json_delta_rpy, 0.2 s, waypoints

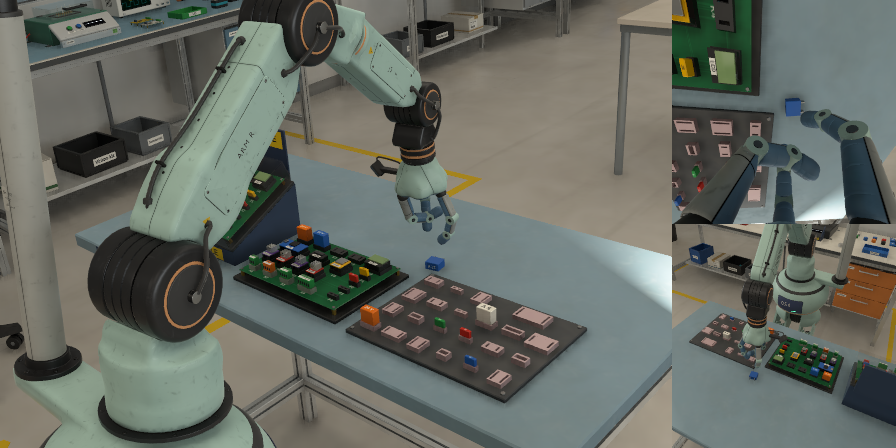R 572 76 73, 9 1 -100, 92 -39 8, 43, tips 0 27 105, 26 15 146, -27 15 147. Base. Camera -464 -789 740, 62 66 -43, 69 -71 -9

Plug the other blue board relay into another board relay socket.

{"arm": {"position": {"x": 3.1, "y": 0.1, "z": 0.9}, "rotation": {"roll": -1.3, "pitch": -8.7, "yaw": 11.0}, "thumb": {"thumb_x": 0.0, "thumb_y": 1.0, "thumb_z": -2.4}, "index": {"index_x": -0.2, "index_y": -0.2, "index_z": -0.1}, "middle": {"middle_x": 0.1, "middle_y": -0.1, "middle_z": -0.1}}, "base": {"forward": -0.1, "left": -0.1, "turn_left": 0.0}}
